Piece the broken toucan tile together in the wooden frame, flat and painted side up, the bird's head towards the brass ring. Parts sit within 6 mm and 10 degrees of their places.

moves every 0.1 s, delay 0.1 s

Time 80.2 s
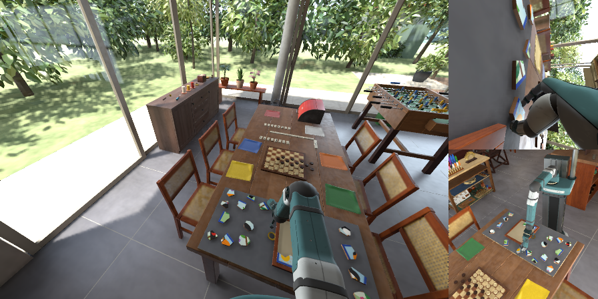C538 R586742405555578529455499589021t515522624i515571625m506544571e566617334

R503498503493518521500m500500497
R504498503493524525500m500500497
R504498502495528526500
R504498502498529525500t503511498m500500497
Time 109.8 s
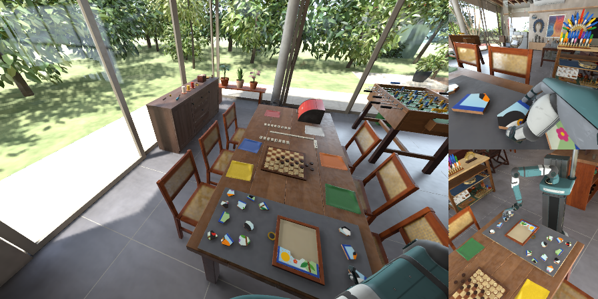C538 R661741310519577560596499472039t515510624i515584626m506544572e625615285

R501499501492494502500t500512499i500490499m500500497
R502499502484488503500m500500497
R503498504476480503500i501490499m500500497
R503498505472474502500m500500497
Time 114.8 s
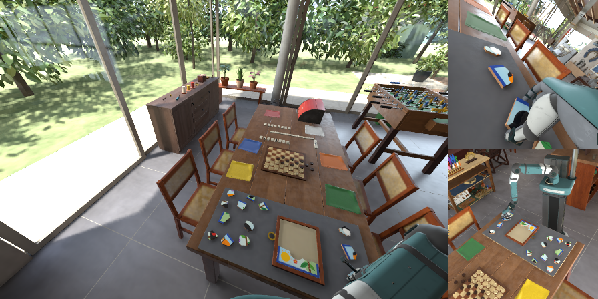C538 R659741313498599512595498531046t515505624i515588625m506544573e621603288

R500499501496494498500t501511500i501489500m500500497
R500499502492488496500t500511500i500489500m500500497
R499500503488481494500m500500497
R498500503485476492500m500500497
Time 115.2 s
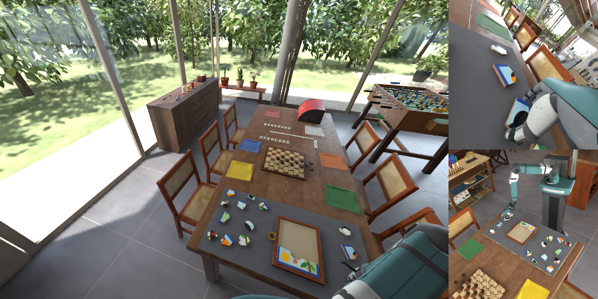C538 R659741313501600504591498542044t515506624i515587626m506544569e621603289

R497500503484474490500
R497501502484473487500m500500497
R496501502485474485500
R495502502486475484500m500500497
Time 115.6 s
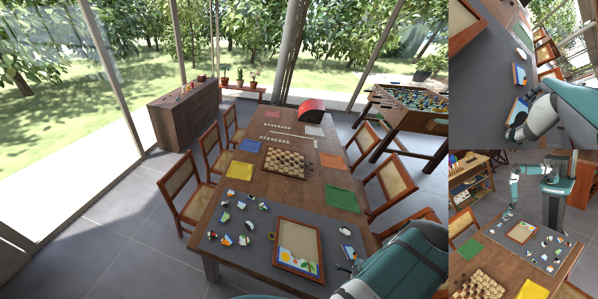C538 R659741313520597484568498574044t515506625i515587625m506544566e620603291

R496502501489479484500
R497502500492484487500t500508500i501492500m500501499
R498501500495491492500t500503500i500497500m500500501
Rt500499500i500501500
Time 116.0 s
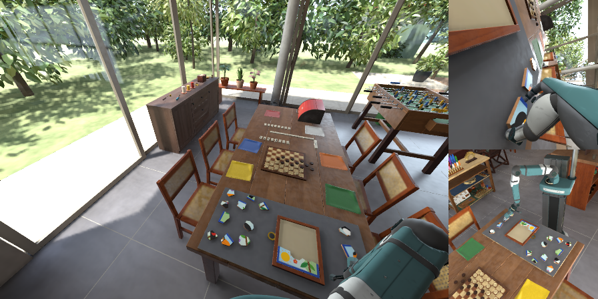C538 R658741314544587479545499589045t515506625i515587625m506544564e619606294

Rt500497500i500503500
Rt500495500i500505500
Rt500494500i500506500m500500504
Rt500496500m500500506
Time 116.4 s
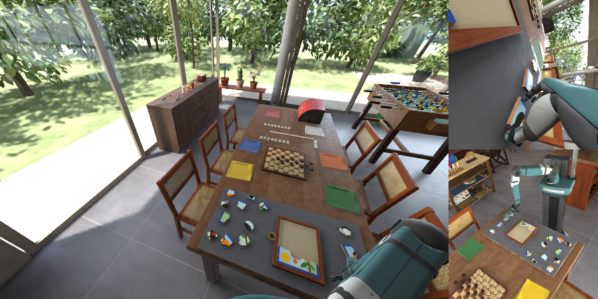C538 R658741314546586479544499590051t515502625i515591625m506544565e619606294

Rm500500506
Rm500500505
R500499500m500500504
R500496500t500505500i501495500
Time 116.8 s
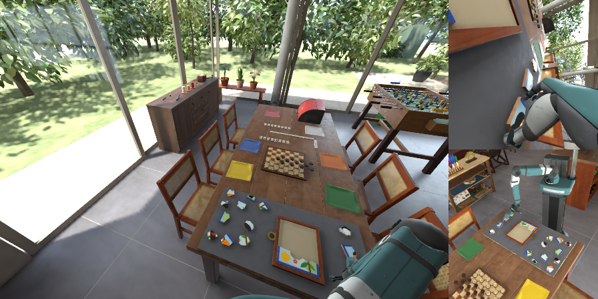C538 R658741314546586479544499590055t515499625i515594625m506543572e619606294

R500489500502502501500t500511500i501488500
R500483499505505502500t500511500i500488500
R501487497510512505500t500501500i500499500
R503494496516519508500t500505500i500495500m500500499
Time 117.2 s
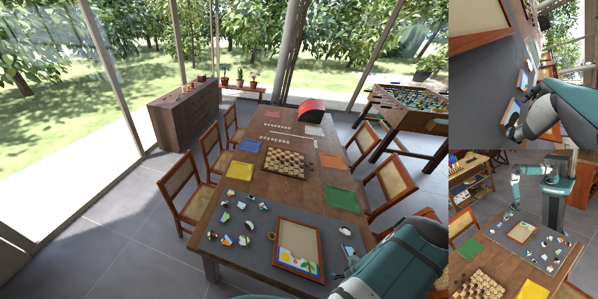C538 R658736314543588481549495587039t515509625i515583625m506543574e619602293

R503499494522526512500t500503500i500498500m500500501
R503499494527531513500t500503500i500497500m500500501
R503499492529533513500i500498500m500500501
R503499491530533513500t500504500i500494500m500500498
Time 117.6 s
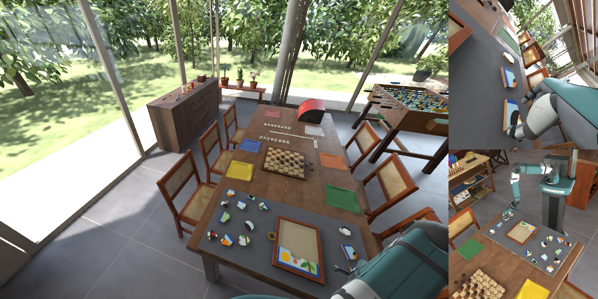C538 R658736312522597500580481557036t515511625i515581626m506543575e620601290

R502497491530533513500t500501500i500498500m500500499
R501495492530532512500i500502500
R500495492529530511500m500500501
R500496492527527510500
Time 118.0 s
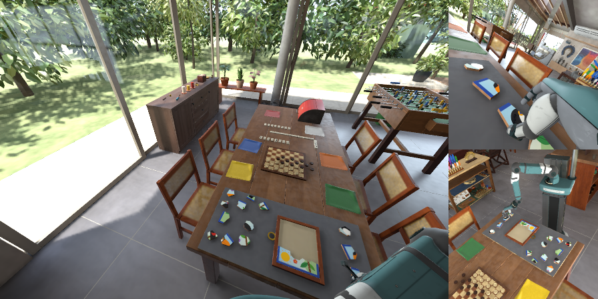C538 R659734310512593535599485506034t515513625i515579626m506543574e622603286

R501496494521521508500
R500497496515514506500
R500499497507507503500
hold
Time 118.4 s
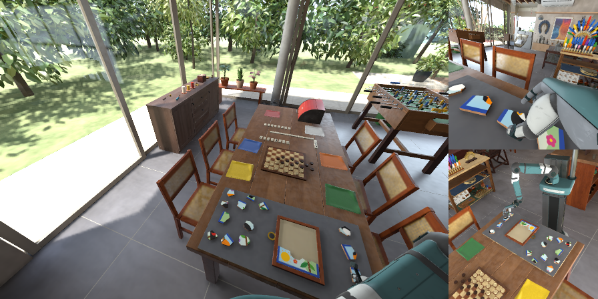C538 R659732309515581556597498476035t515513625i515581626m506543574e624604284

hold
R500500500500500500500
hold
R500501501
R503509506500499500500
R505517511501498500500
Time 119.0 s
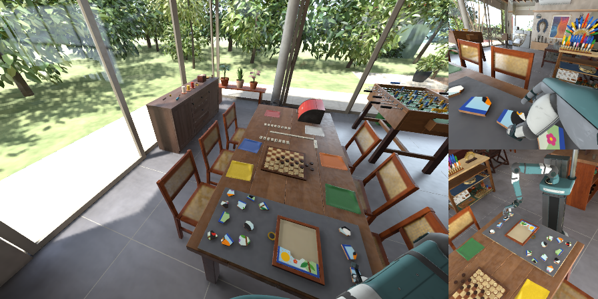C538 R659733309515581556597499475035t515513625i515581626m506543574e624604284

R504519509
R501516503t500501500
R500510500t500505500i500496500m500500499
R500506500i500495500m500501500
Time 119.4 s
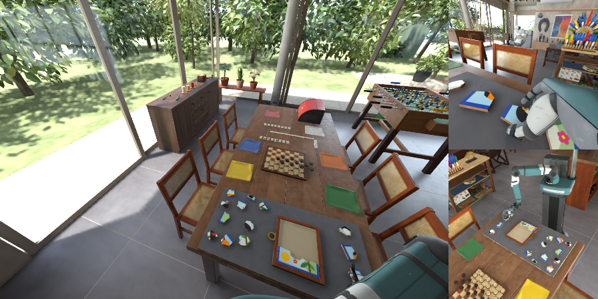C538 R660740312515581557597499477034t515513625i515580626m506543574e624611286

R500504500t500505500i500495500m500500501
Rt500505500i500495500m500500501
Ri500494500
Rt499505500i500494500
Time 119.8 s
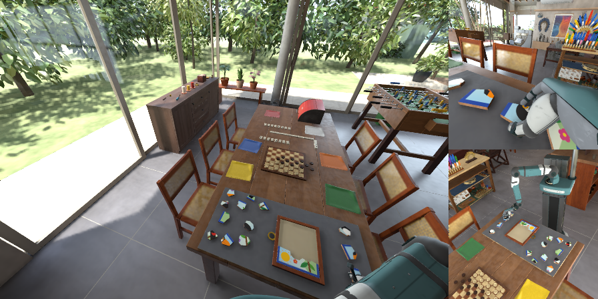C538 R660741312515581557597499477027t516517625i515574626m506544575e625613286

Rt499502499i500498499
Rt500506499i501495499m500500498
Rt500510498i501491498m500500497
R501500499499499500500t501513498i501490498m500500497
R502499500493494501500m500500497
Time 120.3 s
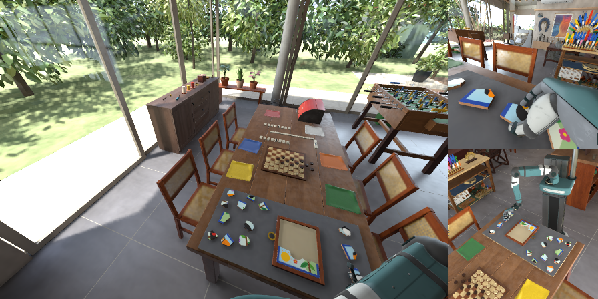C538 R660741312514581557597499477025t516518624i516572625m506544573e625613286

R502499502485488502500t500510499i500492499m500500497
R502498503478481501500t499507499i500495499m500500497
R502498504474475500500t498506499m500500497
R501498504474472499500i501493499m500500497
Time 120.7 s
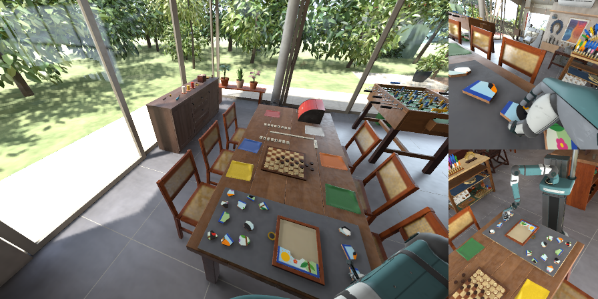C538 R660741312505591542600498493024t517519624i515573625m506544569e624608286

R500499504476471497500t497507499i501492499m500500497
R500499505478470494500t497506499i501493499m500500497
R499499505479469491500t499504499i501494499m500501499
R498500504480468489500
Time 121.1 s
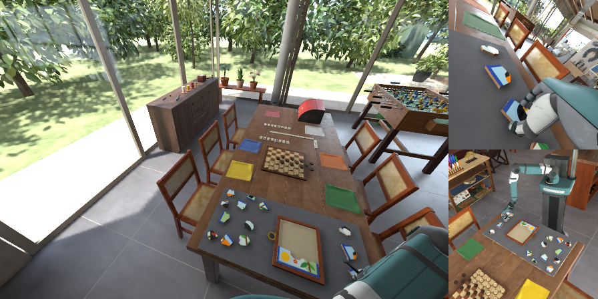C538 R660741312499600508593498536024t515519624i515573625m506544565e622603288

R497500504481469487500i501495499m500500501
R497501503485474487500t500505500
R497499502490483490500
R500490499502504502500
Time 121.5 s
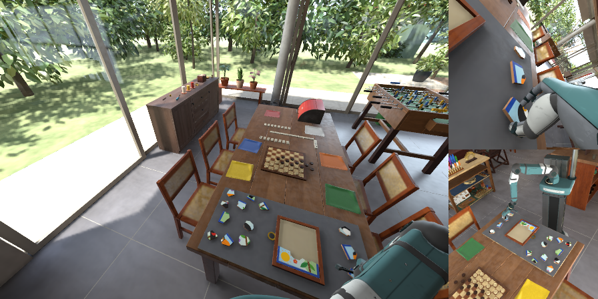C538 R660741313519597485569498572025t515518624i516572625m506544566e620603291

R501481499513522512500t500506499m500500501
R494474502511518511500t501506499
R483473508504505506500
R469482515500496503500
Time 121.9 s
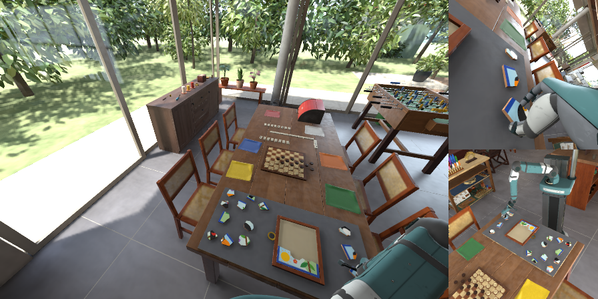C538 R659735314509599491579498561025t515519624i516573625m506544566e618596290

R459493520499493503500t501506499i500494499
R454499522499491504500t501507499i500493499m500500499
R453500523499490504500t501508499i501492499m500500498
R452500523499490503500t501509499i501491499m500500497
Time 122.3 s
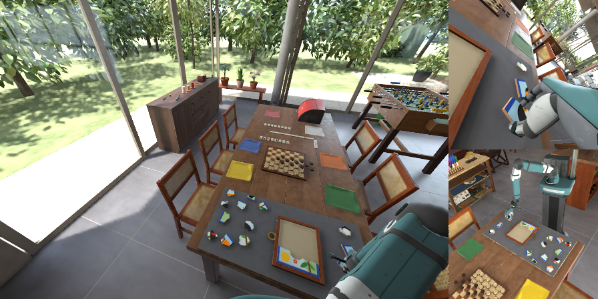C538 R643730321505599491574502567025t516519624i515573625m506544566e612589296

R452500523499489503500t500510498i501490498m500501498
R452500524498489504500t501511498i501489498m500501498
R452500524498489504500t500511498
R452500524498488503500
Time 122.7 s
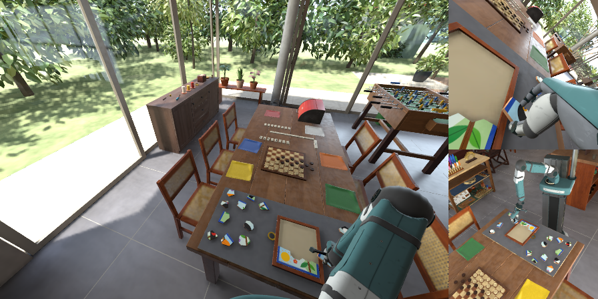C538 R623730329502599489562507578024t516519624i515572625m506545563e603587306

R452500523498488503500
R451500524498488503500
R451500524498488503500
R454500522497488503500
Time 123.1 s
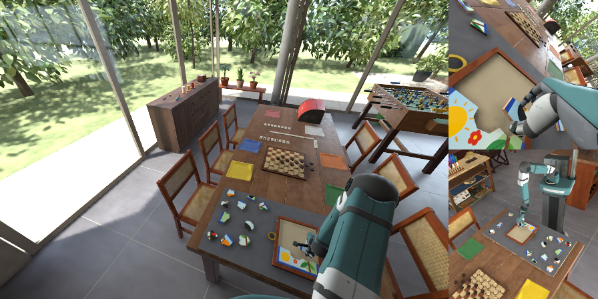C538 R604730339500599486547512587025t515519624i515572625m506545563e591586315

R458501520498489502500
R466507516498491502500
R475513512499494501500
R486510507500497501500
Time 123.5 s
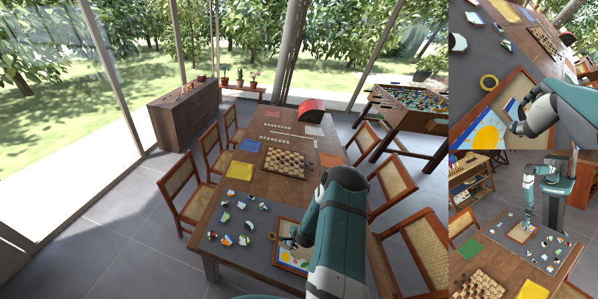C538 R587731346500599483532516593024t515519624i515572625m506545563e579587322

Rt501507499i500493499
Rt501504499i500495499m500500501
Rt501504500m500499502
R500501500m500499503
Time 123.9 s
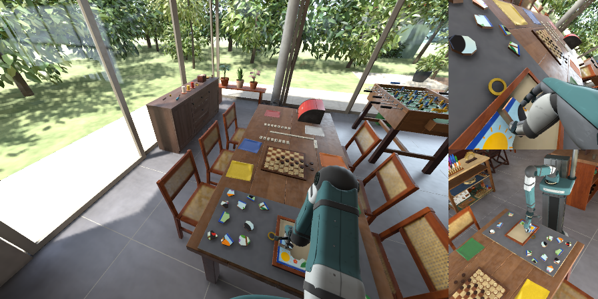C538 R584734348499598483530517594025t516519624i515572625m506545563e577589324

R500503501500499500500
R500505501499497499500
R499507501
R499508500i501497500m500500501
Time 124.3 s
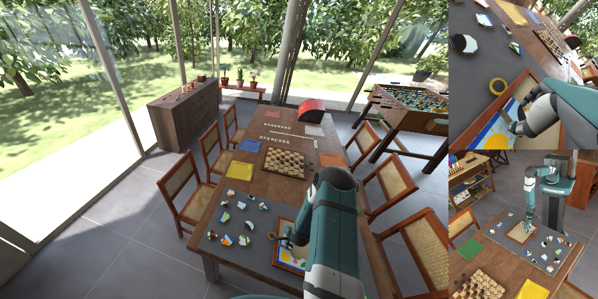C538 R583735348500598482528517594025t516518625i515572625m506544566e577590324

R500507500t500502500i500499500m500500501
R501505500t500499500i500501500m500500499
Rt500496500i500503500m500500499
R500499500t500494500i500505500
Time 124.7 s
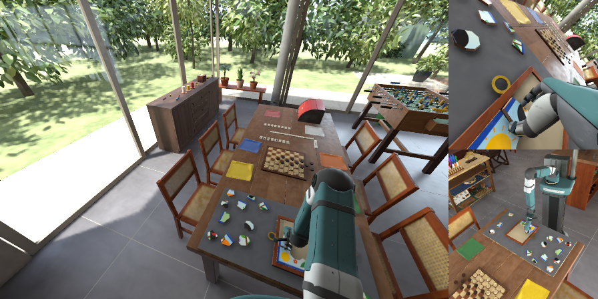C538 R583738348501598482527517595026t516518625i515573626m506544566e577593325

Ri500507500m500499504
R501499499t499498500i500505500m500500506
R510499497499503500500m500500506
R519499494498505501500m500500504
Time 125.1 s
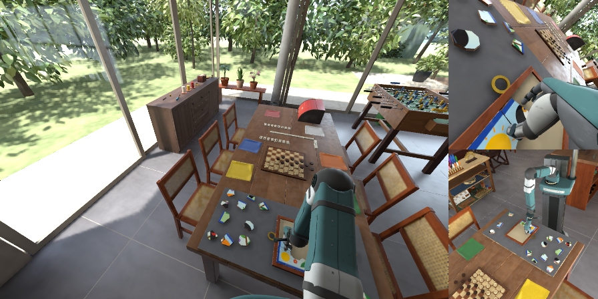C538 R584738348501598482527517595034t516513625i515580625m506543569e577593325

R518499491498505501500m500500503
R511499489498503501500
R502499491
R497500495
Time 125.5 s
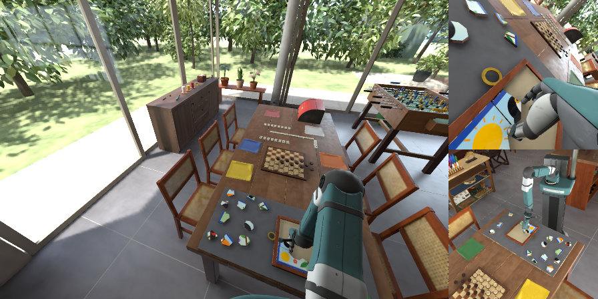C538 R589737345499598479533520592035t515513625i515580625m506544574e582592323

R496500497500499500500
R496500498
hold
R499500499
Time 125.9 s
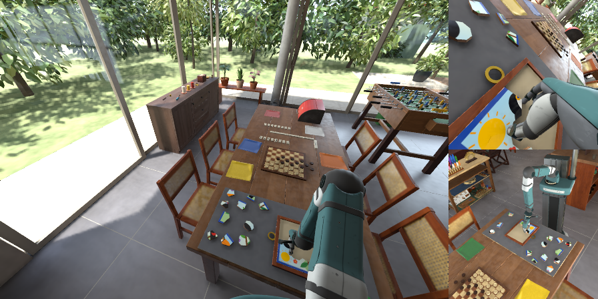C538 R588737343499598479532520592035t515513625i515581625m506544574e581592323

hold
hold
R501491501i501498500
R501483502500499500500t500494500i501505500
R491483507501493497500t500492500i501508500
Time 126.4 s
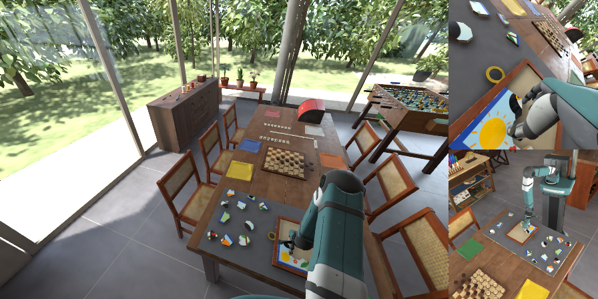C538 R588736343499598479533521592035t515513625i515581625m506544574e581590322

R476489512503484494500i500507500
R460494519506475491500
R448498524507468488500
R443500526509465487500
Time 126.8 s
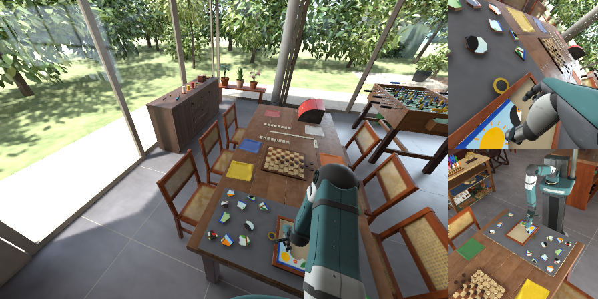C538 R580730348510598484513514598046t515505625i515589626m506544574e573586324

R441501526510465486500
R441501526511466486500
R442502525511468487500
R445502524512471487500
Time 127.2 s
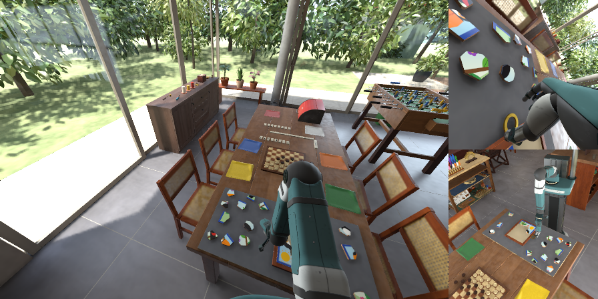C538 R558730360533594508466504594047t515505625i515589626m506544574e554590330

R451502521511475489500
R460504517509481491500
R471507512507487494500
R484506506504493497500
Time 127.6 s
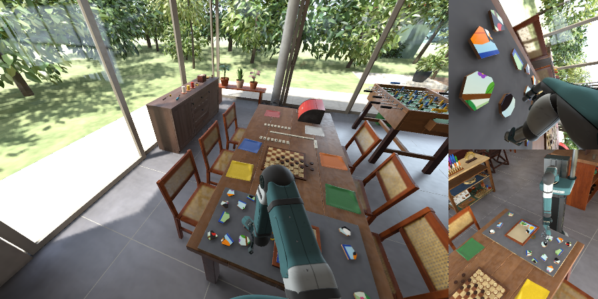C538 R539731370540585535434499575047t515505625i515589626m506544574e539596332

hold
hold
hold
R505509505501501499500
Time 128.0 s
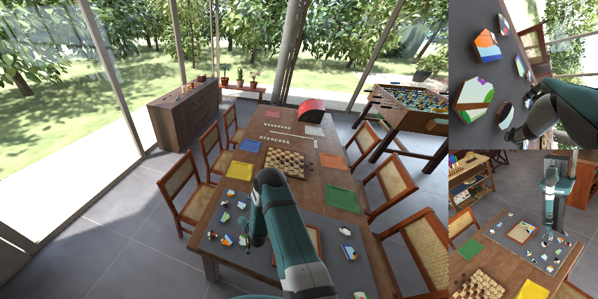C538 R534732372540582541430499571047t515505625i515589626m506544574e536599333

R509518509
R507519507
R503515503t500503500i500496500
R500511500
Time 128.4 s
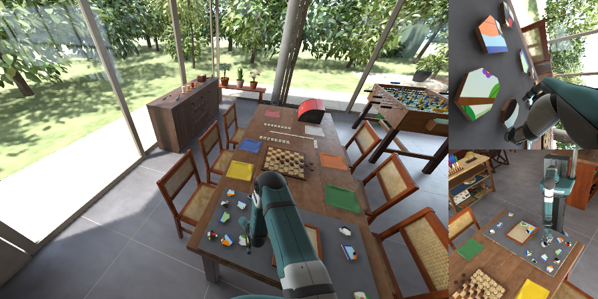C538 R537738374541581541431499572047t515505625i515589626m506544574e537605334

R500507500t500503500i500496500
R500503500t500503500i500495500
hold
Rt500503500i500495500
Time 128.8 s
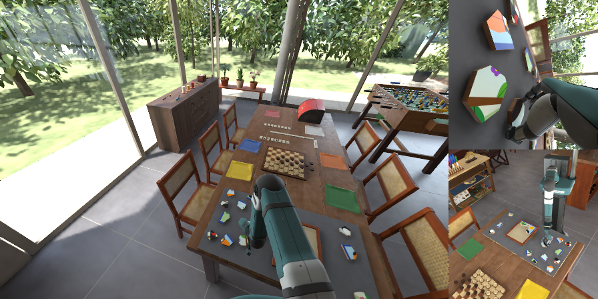C538 R537741374541581541431499572041t515508625i515583626m506544574e538608335

R500500500t500503500i500495500
Ri500495500
Rt500501500i500498500
Rt500506499i500494499m500500498
Rt501510499i501490499m500500497
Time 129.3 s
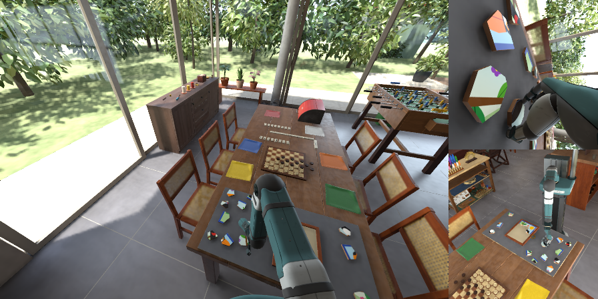C538 R537741374541581541431499572037t515509625i515579626m506544574e538609335

Rm500500497
R501500500500501501500t501512499i501488498m500500497
R501499501496506506500m500500497
R501498503491513512500m500500497
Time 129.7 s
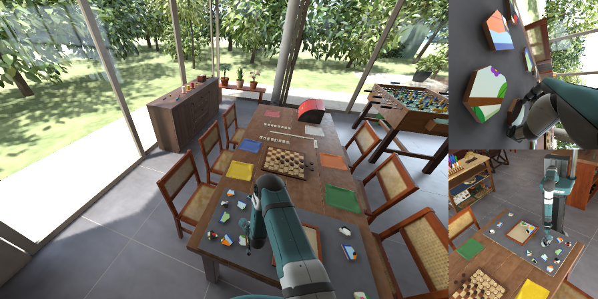C538 R537742374541582540432498573035t515511624i515578625m506544570e538609335

R502498504487521518500i501489499m500500497
R503498504486527522500
R504498503489530524500m500500497
R504499502492532524500
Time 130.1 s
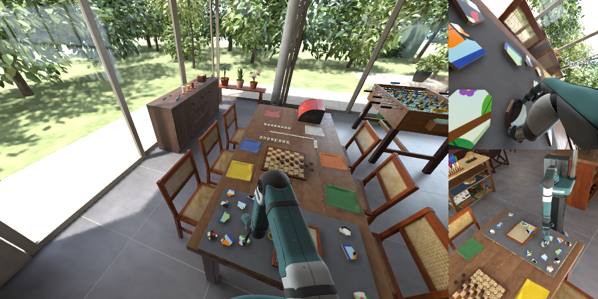C538 R537741375524596513459498591035t515511624i515579625m506544567e540603334

R504500501495532524500m500500497
R504500501497531523500
R504500500500527519500
R503500500501521515500t501508500i500491499m500501499
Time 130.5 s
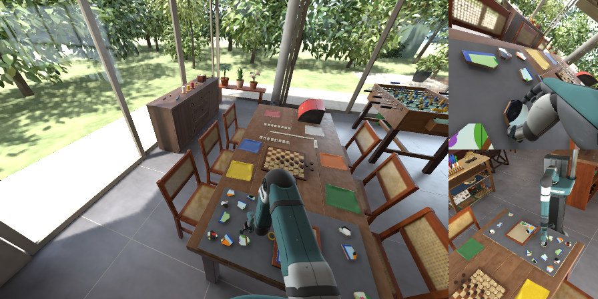C538 R538741375494600502505498600035t515511624i515579625m506544563e544602334

R502500499501512509500t500503500i500497500m500501500
Rt500499500i500501500m500500501
Rt500497500i500503500
Rt500495500i500505500
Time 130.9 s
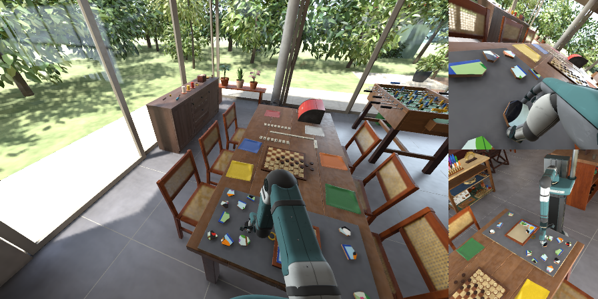C538 R538741375483598505520498598038t515510624i515580626m506544564e545603334

Rt500494500i500509500m500499505
Rt500497500i500506500m500500506
Rm500500506
Rt500501500m500500505
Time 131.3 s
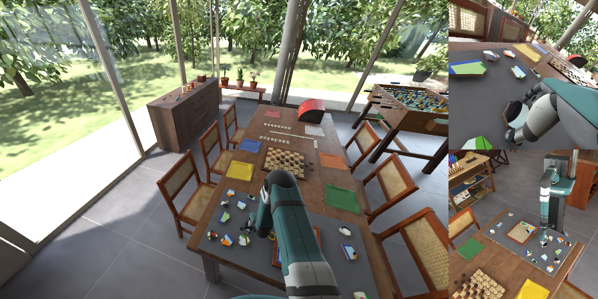C538 R538741375483598505520498598047t515504624i515588626m506544569e545603334

R500499500m500500504
R500497500m500500503
R500489500500498499500t500505500i500496500m500500501
R499483500501495497500t501500500i500501500m500500501
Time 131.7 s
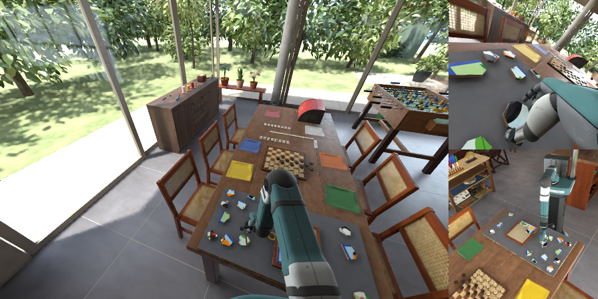C538 R538740375483598505519498598045t515505624i515588626m506544574e545602334

R497487499502489492500t500505500i500496500m500500499
R496496498503483488500t500499500i500501500m500500501
R494500498504477483500
R493500497505473479500m500500501
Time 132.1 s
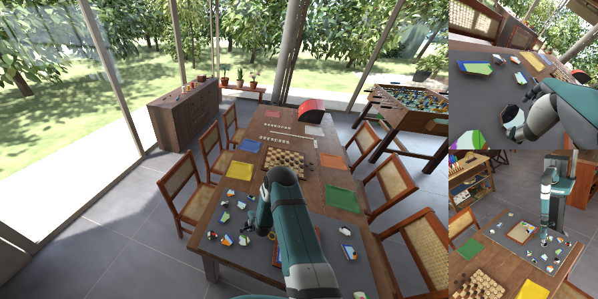C538 R537736374496600507500493600042t515508624i515586626m506543574e544598333

R492498497506472478500
R492496496506472477500
R493495496506473478500
R494494496506476480500
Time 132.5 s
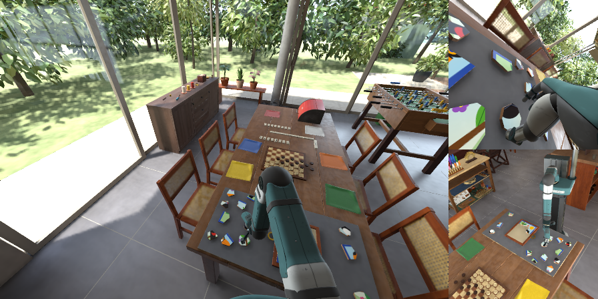C538 R535735373524595519457492590044t515507624i515587626m506543575e540598333

R495495496505482484500
R497496498503487489500
R499498499502493494500
hold
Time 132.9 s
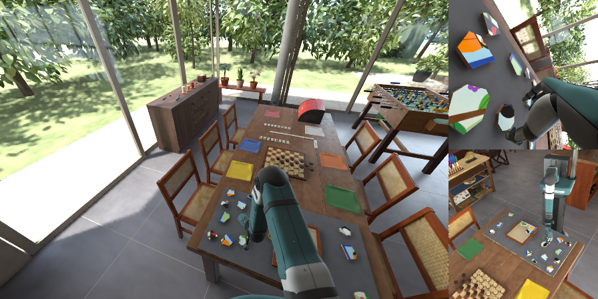C538 R534732373537587533436498577044t515507624i515587626m506543575e537597332

hold
hold
R504509503498503502500
R508518506497506503500
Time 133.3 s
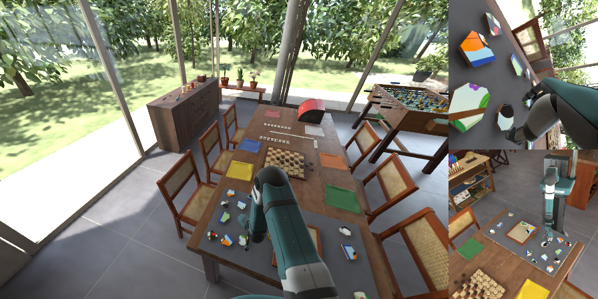C538 R534733373537587533436498576044t515507624i515587626m506543575e537597332

R507519505
R503515501t500503500i500497500
R500510499t500504500m500500499
R500507500t500504500i500496500m500500499
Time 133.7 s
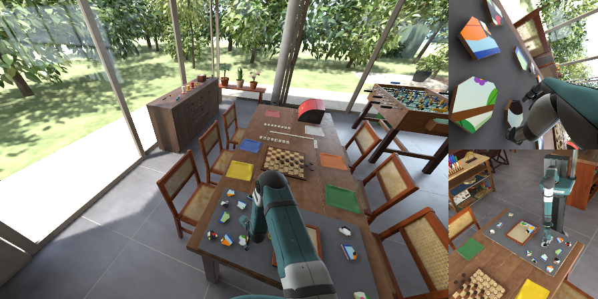C538 R536740374536589529439499579042t515508624i515585626m506543575e538603334

Rt500504500i500496500m499500500
Rt500504500i500496500m500500501
Ri500495500
Rt500504500i500500499
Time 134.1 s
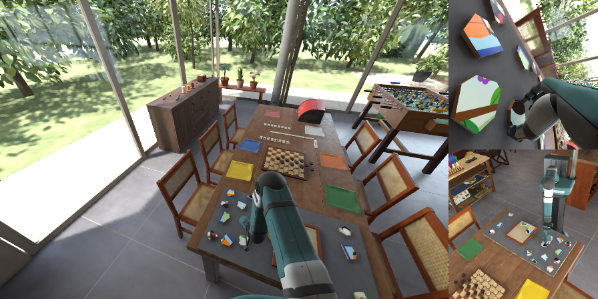C538 R537741374536589529439499579035t515512624i515581626m506543574e538605334

Rt501502500i501497500m500500499
Rt501506500i501493500m500500497
Rt501509499i501489499
R500500500499502501500t501510499m500500497
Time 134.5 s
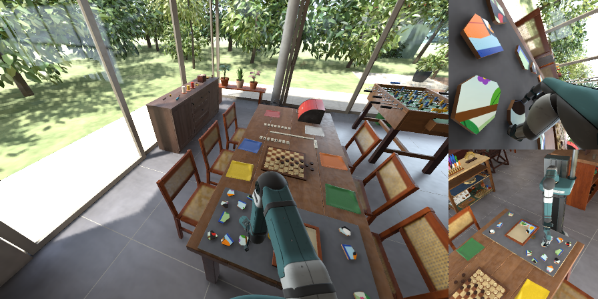C538 R537741374536589529439499579034t515513624i516580626m506544573e538605334

R501500501496507506500t501512499i500489499m500500497
R501499502493514512500m500500497
R502499503491522518500m500500497
R504499503491529522500m500500497
